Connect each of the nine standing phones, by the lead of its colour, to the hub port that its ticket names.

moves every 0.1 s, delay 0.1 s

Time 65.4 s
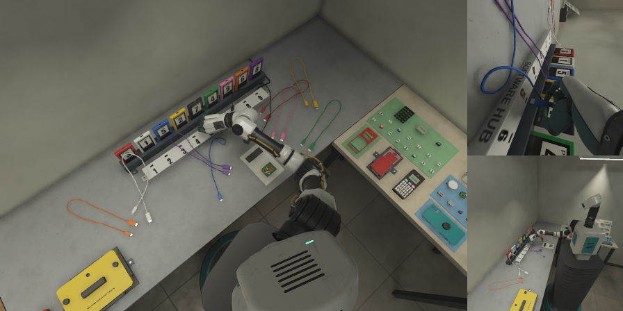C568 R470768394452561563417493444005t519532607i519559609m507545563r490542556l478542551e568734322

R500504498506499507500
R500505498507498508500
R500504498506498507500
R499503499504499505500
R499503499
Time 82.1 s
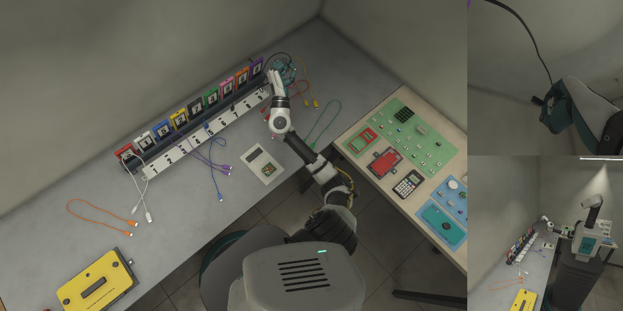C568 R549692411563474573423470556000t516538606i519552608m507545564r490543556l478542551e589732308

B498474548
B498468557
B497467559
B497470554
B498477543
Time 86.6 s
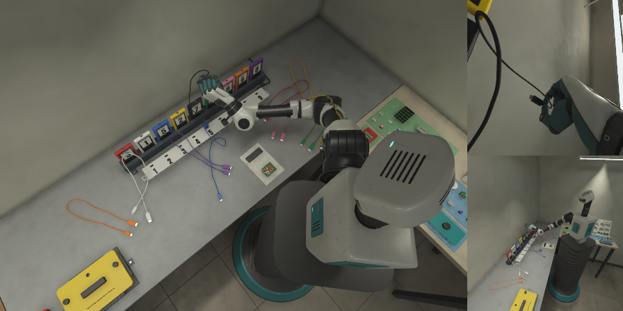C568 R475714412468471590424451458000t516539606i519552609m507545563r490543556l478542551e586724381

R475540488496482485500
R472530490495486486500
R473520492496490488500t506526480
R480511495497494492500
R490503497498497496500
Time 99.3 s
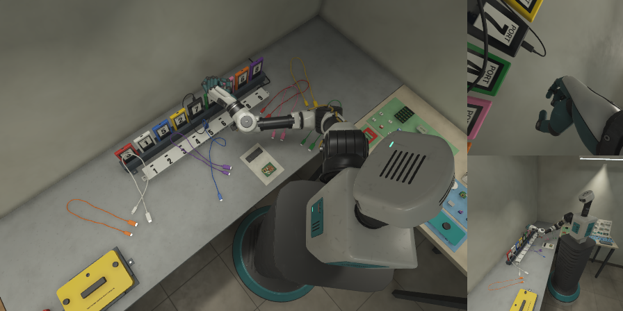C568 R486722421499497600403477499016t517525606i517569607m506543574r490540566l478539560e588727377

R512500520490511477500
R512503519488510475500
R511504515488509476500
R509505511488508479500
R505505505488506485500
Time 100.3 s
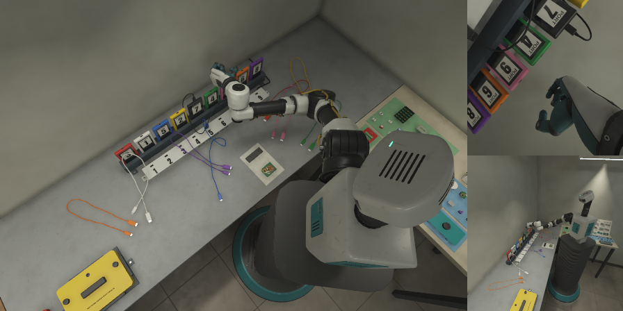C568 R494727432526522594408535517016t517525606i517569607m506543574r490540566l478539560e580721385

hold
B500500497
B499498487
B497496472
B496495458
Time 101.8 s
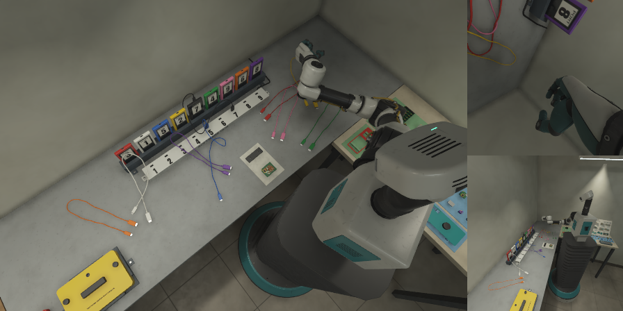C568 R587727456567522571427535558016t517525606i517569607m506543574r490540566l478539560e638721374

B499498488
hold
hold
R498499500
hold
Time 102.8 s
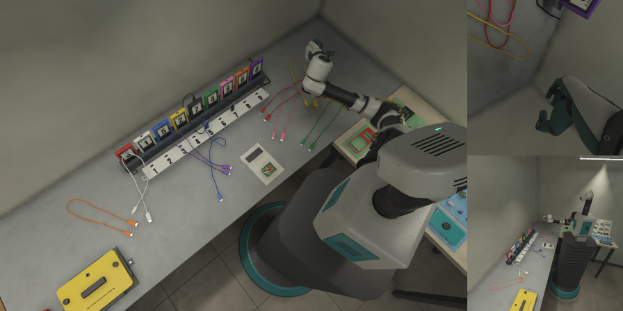C568 R596731458574529560434543561016t517525606i517569607m506543574r490540566l478539560e640722373

R510530511469509503500
R508529507469508505500
R507527504469506508500
R506524501469505510500
R506521498470504512500
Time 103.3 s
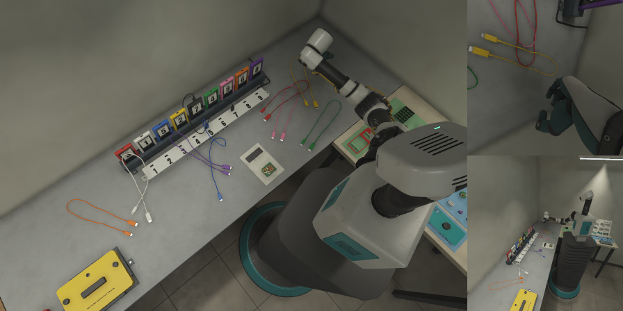C568 R601748462577560524436567539016t517525606i517569607m506543574r490540566l478539560e626720381

R506521495471504515500
R506520491473503517500
R505520487474503520500
R503522482477503522500
R501524478479503524500
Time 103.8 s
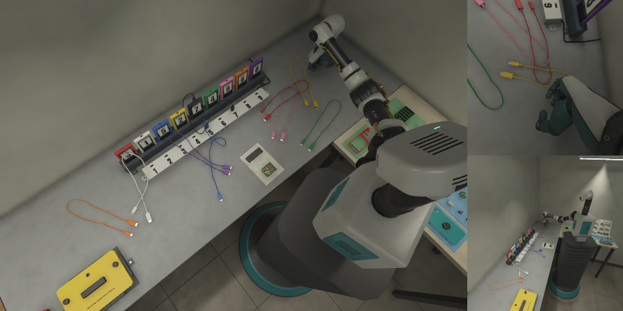C568 R603761456555581483419557510016t517525606i517569607m506543574r490540566l478539560e619712389

R498526472481504526500
R494526469483505528500
R492524467486505527500
R491520469489506524500
R492514474492505519500
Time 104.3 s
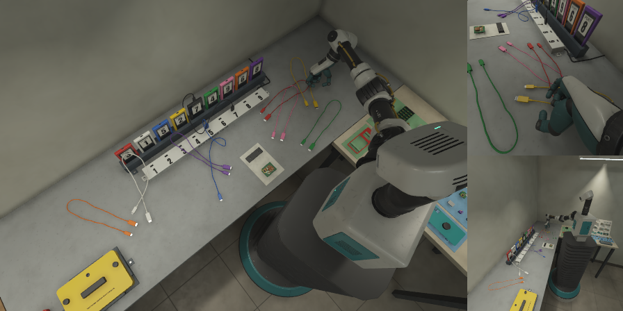C568 R599775442512588454401516505016t517525606i517569607m506543574r490540566l478539560e624710389

R494509481494504514500
R496503489
hold
R499498497500500500500
hold
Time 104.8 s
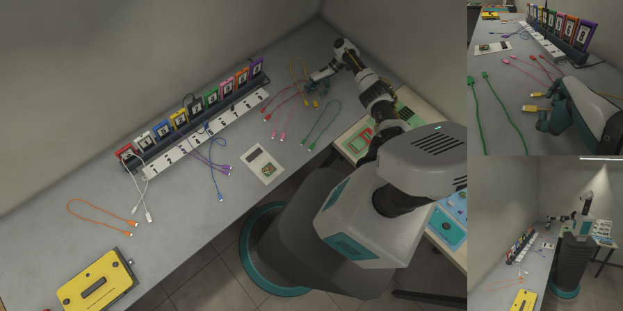C568 R596779436496585447400500509016t517525606i517569607m506543574r490540566l478539560e627711387

hold
R500502492
R500508487500499500500
R501511484
R501511485500499501500
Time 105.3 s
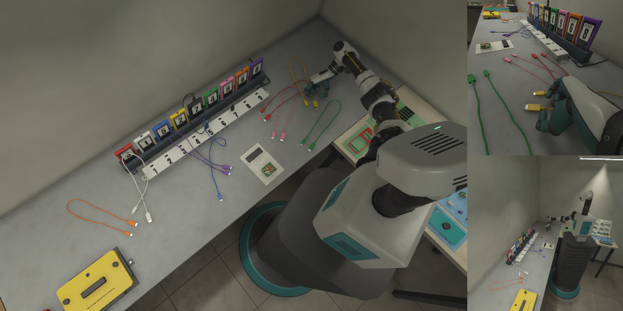C568 R597782433496585447400500508016t517525606i517569607m506543574r490540566l478539560e629712386

R501510487
R500509489500499500500
R500506493
R500503496
Ri499500501
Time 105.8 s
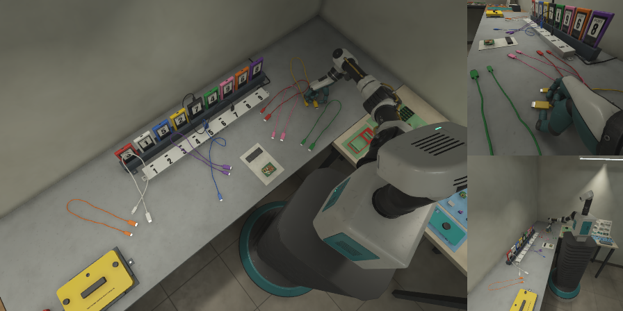C568 R597786429496585447400499506016t517525606i518569607m506543574r490540566l478539560e632715383

R500503497500500499500
hold
hold
Rt501505500i500496501
hold
hold
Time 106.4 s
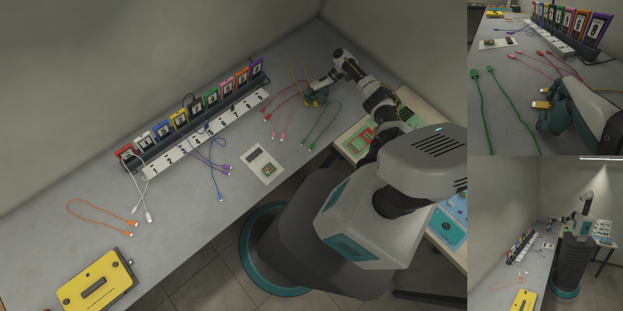C568 R597787429495585447400498506015t517526606i518569607m506543574r490540566l478539560e632715383

Rt500502500i500496500
Ri500496500
Rt500497500
Rt500496500i500496501
Ri500497501
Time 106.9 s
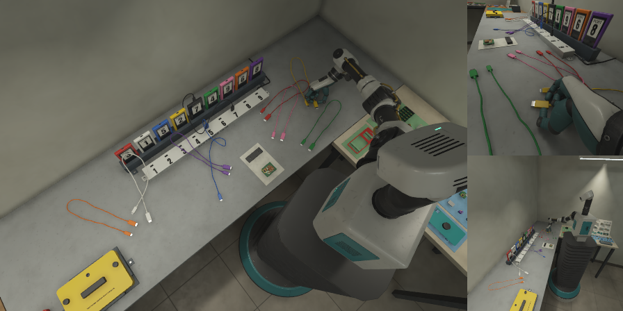C568 R597787429495585447400499507008t518530606i518562607m506543574r490540566l478539560e632715383

Ri500496501
Ri500495500
Ri500495500
Ri500497500
Rt500504499i501497498r500500499
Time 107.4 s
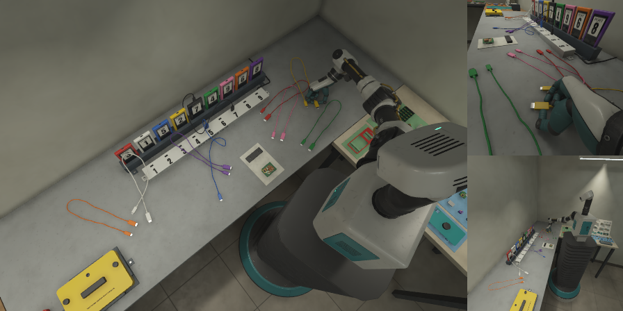C568 R597787429496585448400499507009t518526606i518558608m506543574r490540566l479539559e632715383

Rt500508498i501494496m500500497r500500497l500500497
Rt501511497i502491495l501500497
Rt500510496m500500497r500500497
Ri502489495m500500497r500500497l501501497
Rt499509495m500500497r500500497
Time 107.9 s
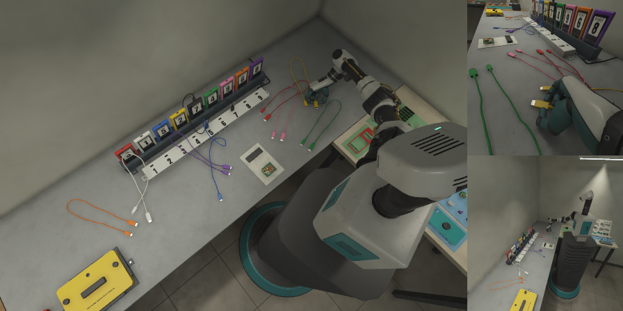C568 R597787429496585448400500506005t519530607i519558608m506543571r490540563l479539557e632715383

Rt499509495m500500497r500500497l500500498
Rt499510495i502488494m500500497r500500497l500500498
R500499497
R500497497m500500497r500501498l500501498
R500493498
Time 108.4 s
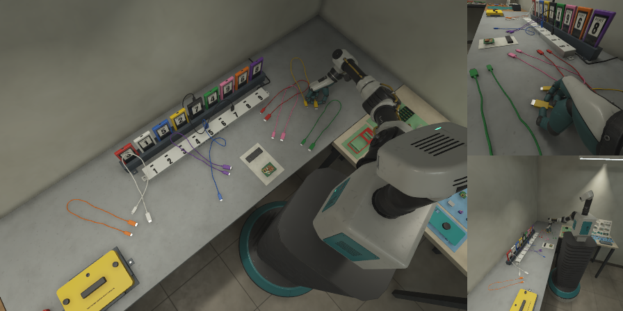C568 R597787428496585447400500506005t519531608i518558609m506543566r491540559l479540553e632715383

R499488500
R498483503t499507496i502490495m500501498r499501498l500501499
R498480506t499504497i501492497
R498480508r499501499
R498484508r500502500
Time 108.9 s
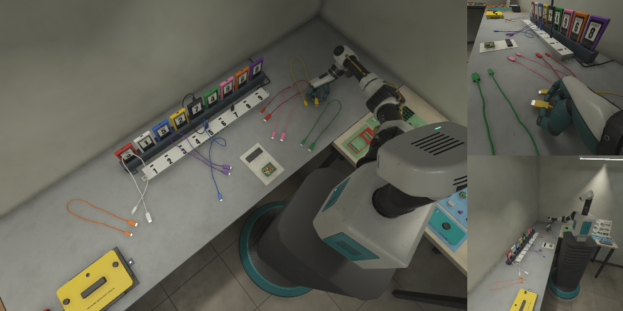C568 R597782430497585447400500506005t519531608i518558609m506544563r490541557l478541552e634712384

R498490505
R499494501
hold
hold
hold
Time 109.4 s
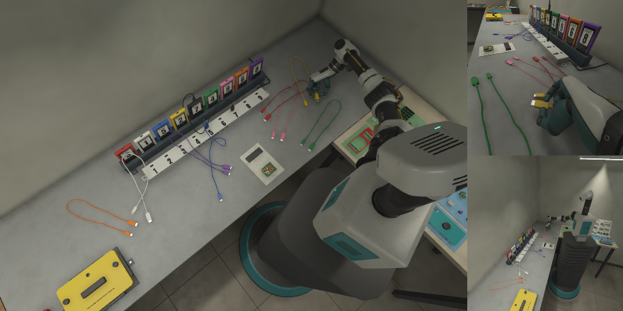C568 R596778433496585447400500506005t518531608i518558610m506544563r490543557l478542551e632711385

hold
hold
R500498497
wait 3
R493493495499498500500
R485489493498495500500
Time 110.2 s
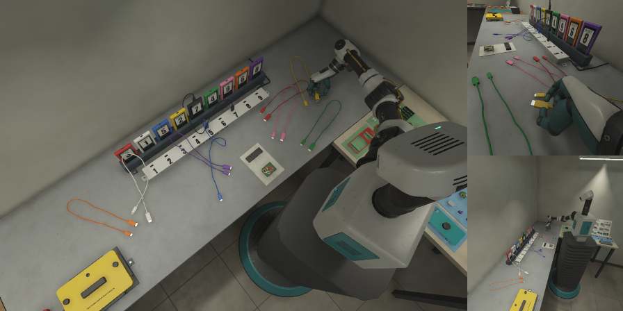C568 R597778433497585447400500506005t518531608i518558610m506544563r490543557l478542551e632711385

R477484491499492500500
R472480490500491500500
R470476490501492501500
R470475492502492502500
R469471492503491503500
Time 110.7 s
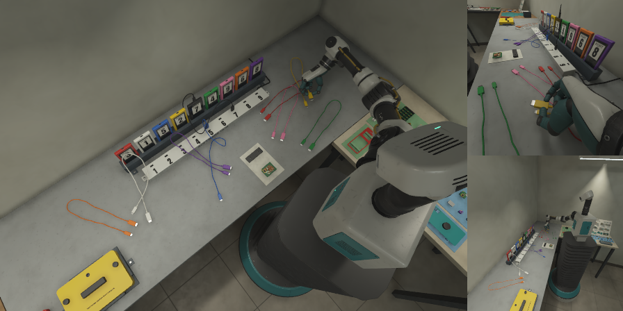C568 R585770429503584446400499494005t518531608i518558610m506544563r490543557l478542551e630712386

R467467491504491504500
R463460489506489504500
R461455486508487504500
R458449483510486506500
R458446480512486507500
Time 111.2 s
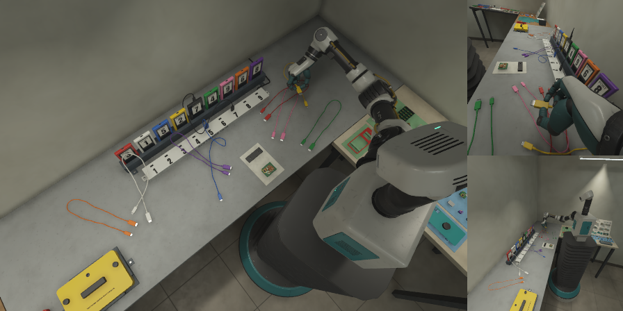C568 R567752425507589455403495474005t518531608i518558610m506544563r490543557l478542551e627711387

R460445478513488509500
R462443477515488512500t500505497i502491495
R465443477516489514500i502490494r500500499
R467445478516490516500t500507496i502489493m500501500
R468445478517491517500t500508495i502488493
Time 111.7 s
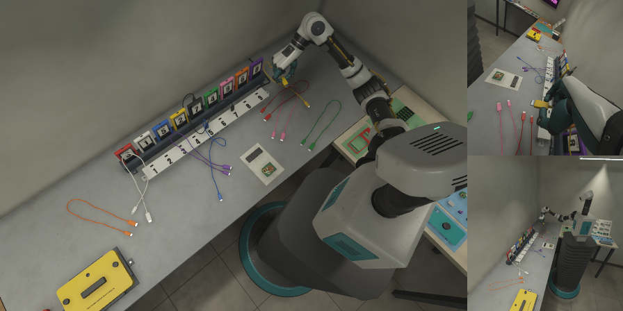C568 R546724416498598481414489451005t519531608i518558610m506544563r490543557l478542551e621709390

R469446479517492519500t500509495i503487493
R471447480517493521500i503487492
R472447480517493522500
R473447481517494524500
R473447481516495526500
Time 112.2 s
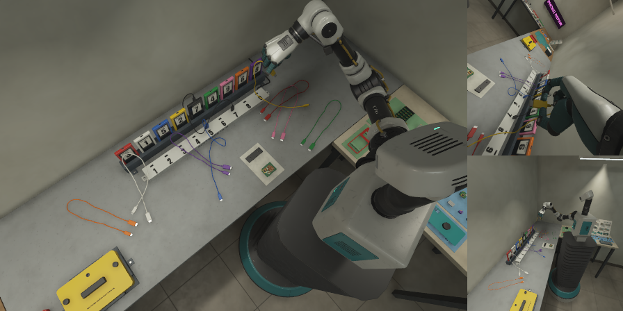C568 R529696407465593510428480434005t518531608i526557609m506545563r490543556l478542551e617705393

R475449483515496526500
R477449484514496527500t503510494i494488492
R479448485512496529500
R481448486511497530500
R485450487510498530500
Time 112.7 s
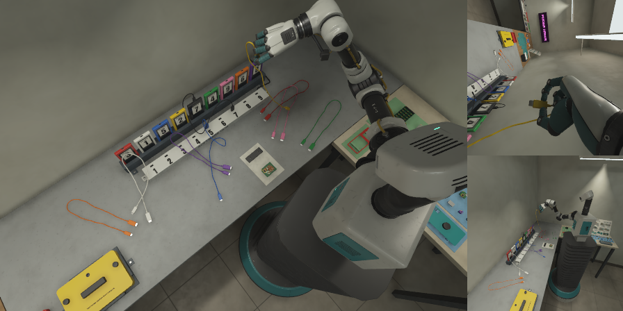C568 R515668399425561527446468422005t518531608i524557609m506545563r490543556l478542551e614702394

R488452488509498529500
R493457491508499526500
R496462493506500524500t503509494
R499469495505501520500
R501473497504501517500
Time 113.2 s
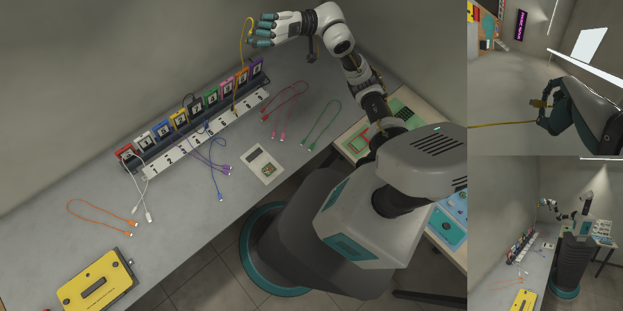C568 R510643394406514531466460415005t519531608i523558609m506545563r490543556l478542551e614703394

R502476499503502516500
R502478499502502515500
R502480499502501513500
R502482499501501511500
R501487498501501507500
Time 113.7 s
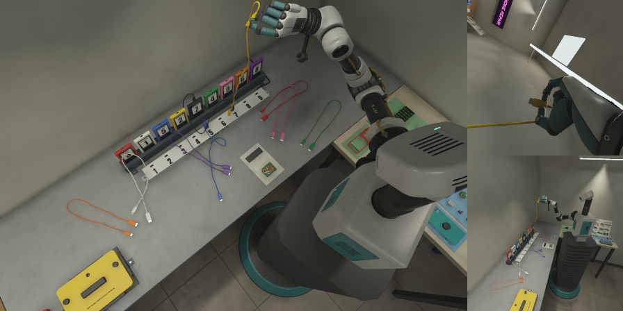C568 R511629395407484533476456413005t521531608i523558610m506545563r490543556l478542551e614705393

R500492497501500504500
Rt497507496i497490495l500500499
R499497498500500501500t496505497i496492496
Rt497505497
Rl500500501
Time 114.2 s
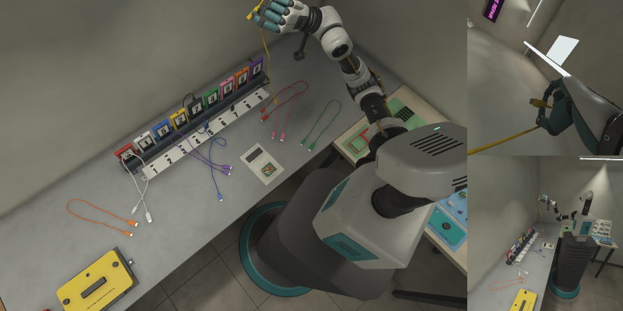C568 R512627395408479534479455413005t519531608i520558610m506545563r490543556l478542551e614705393

hold
hold
hold
hold
R498498497
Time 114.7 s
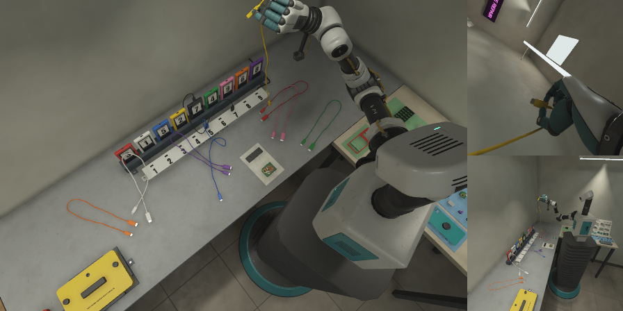C568 R512627395408479534479455413005t519531608i518558610m506545563r490543556l478542551e613705393

hold
R499498497
hold
hold
hold
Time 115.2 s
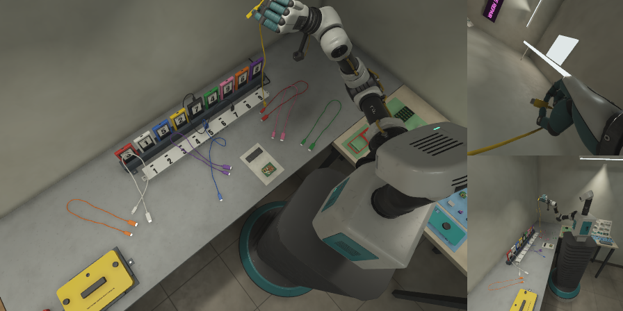C568 R512627394408479534479455413005t519531608i518558610m506545563r490543556l478542551e613705393

hold
B501504500
B503512500
B506523500
B510534500
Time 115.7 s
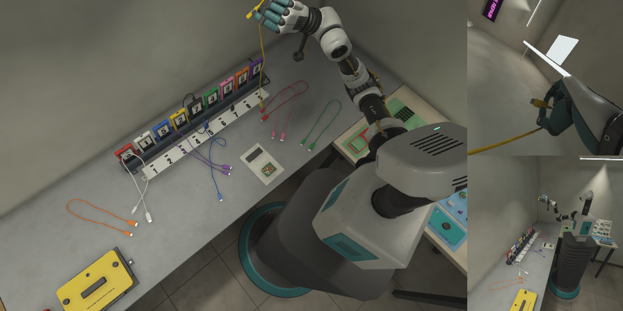C568 R511627394408479534479454414005t519531608i518558610m506545563r490543556l478542551e611706392

B513543500
B514550500
B515556500
B517560500
B517562500
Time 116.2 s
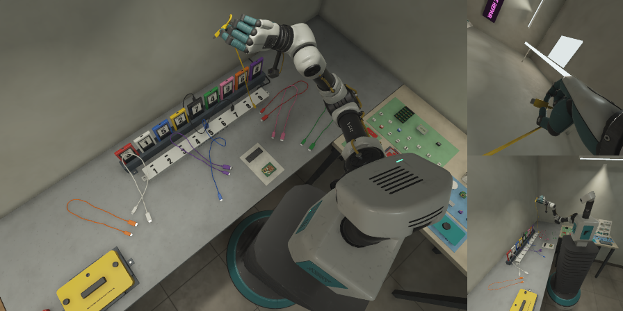C568 R490627377408479534479455413005t519531608i518558610m506545563r490543556l478542551e590706376

B517563500
B517561499
B516557499
B514551500
B512543500
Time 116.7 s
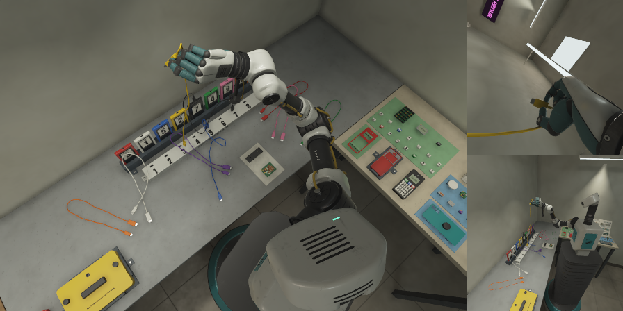C568 R462627355408479534479455413005t519531608i518558610m506545563r490543556l478542551e564705354

B510535500
B507525500
B504514500
hold
hold
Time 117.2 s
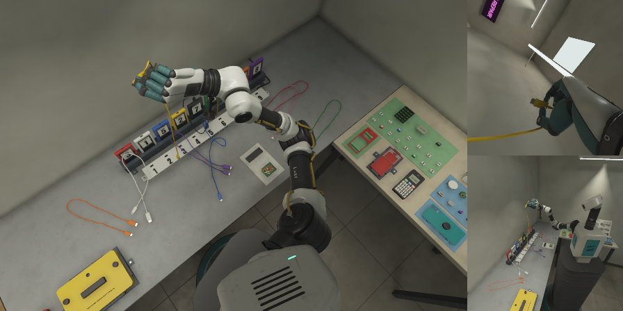C568 R448627344408479534478455413005t519531608i518558610m506545563r490543556l478542551e551705344

hold
hold
hold
hold
hold
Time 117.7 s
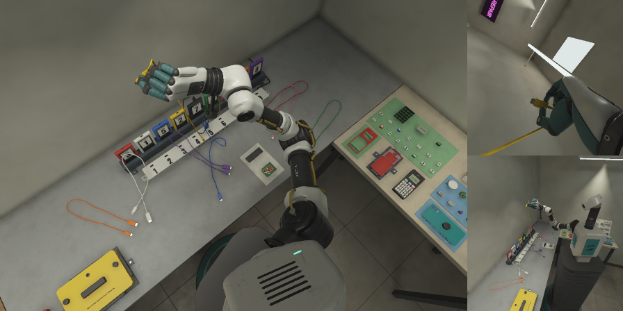C568 R449627345408479534479455413005t519531608i518558610m506545563r490543556l478542551e550706343

hold
hold
R500498498
hold
R498498495
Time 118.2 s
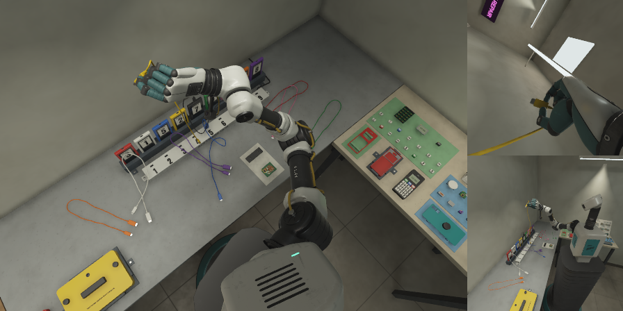C568 R449627345408479534479455413005t519531608i518558610m506545563r490543556l478542551e550705343

R497501489501497498500
R495503483503495497500
R490500478504492497500
R484498476503490499500
R479498477501490500500
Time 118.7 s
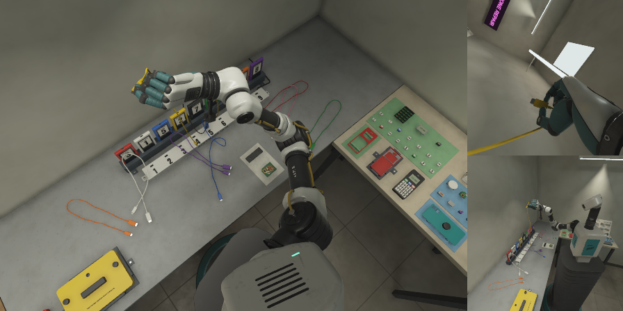C568 R447628339406481527483458411005t519531608i518558610m506545563r490543556l478542551e546706343

R476500479500490500500
R477503476501489499500
R480505470503487498500
R483504459506483498500
R484502447508479499500t499506496i502490495
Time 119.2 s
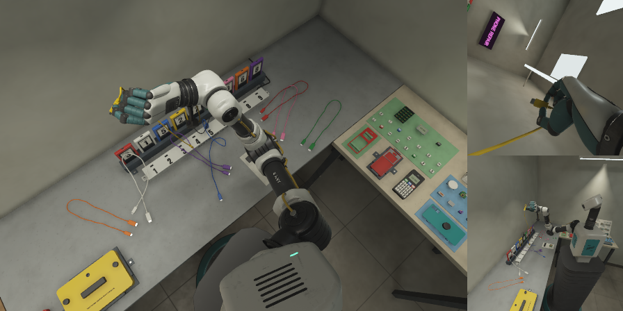C568 R435630327402481507501460408005t519531608i518558610m506545563r490543556l478542551e522713337

R481501435510476501500t499507495i502489494
R480503428511473501500t500508495l501500500
R485510431512473499500t500509495i503487493
R494518441513476497500t500510494
R503523457513480497500i502486492
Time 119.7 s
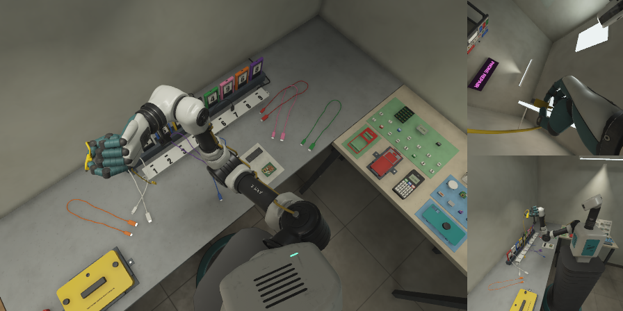C568 R426633293409484462541477412005t519531608i519558610m506545563r490543556l478542551e492713319

R508525472512484496500t500511494
R510527484510488495500
R510530491510491494500
R513535498510492493500
R516540505511495491500
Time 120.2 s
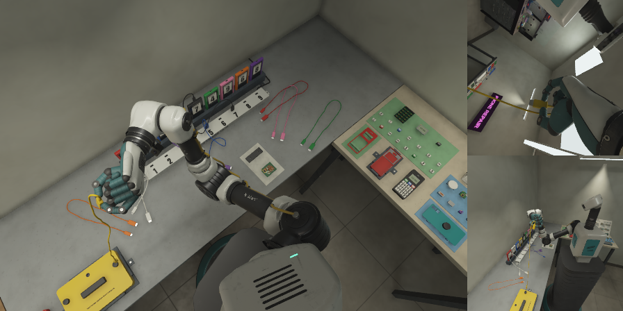C568 R430648278422500437563490423005t518531608i524557610m506545563r490543556l478542551e486715310

R521547517511500488500
R526551528510504486500
R529552536509509484500
R528549538507514482500
R522547538504517482500
